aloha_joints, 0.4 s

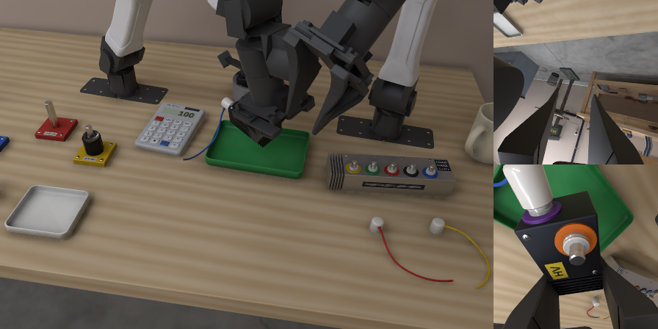R joints 60 30 74 65 78 6, 228 72 885, -9 26 -96, -81 55 22, 50. L joints 16 -6 92 53 73 -3, 388 155 1039, 53 -45 -72, 49 85 -18, 42. Camera 875 193 1385, -73 -17 -67, -24 97 2
[0.285, -0.108, 1.602, 0.925, 1.281, -0.051, 0.56, 1.048, 0.529, 1.298, 1.130, 1.360, 0.109, 0.66]

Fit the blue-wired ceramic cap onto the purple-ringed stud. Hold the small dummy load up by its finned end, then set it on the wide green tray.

[0.285, -0.108, 1.602, 0.925, 1.281, -0.051, 0.56, 1.204, 0.462, 1.452, 0.983, 1.494, -0.123, 0.53]
